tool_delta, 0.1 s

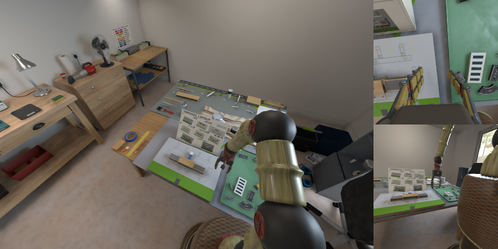R 261 933 424, -1 100 0, 87 1 -50, 71. Base. Camera 1052, 0 73 68, 100 0 0

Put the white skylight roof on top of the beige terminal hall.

R494555500499500502500 B500500500
